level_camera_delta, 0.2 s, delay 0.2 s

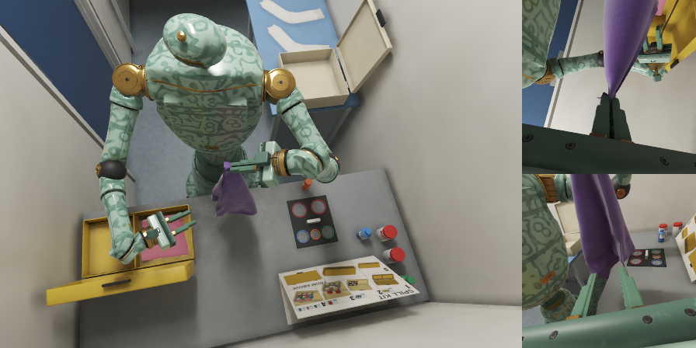R -168 995 231, 83 24 51, 52 0 -85, 29. L -16 758 317, -88 47 8, -9 -1 -100, 2. Base. Camera 1304, 6 93 37, 100 -7 0

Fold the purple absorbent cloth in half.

R512501506500499500500 L503500507500513500498 B500500500
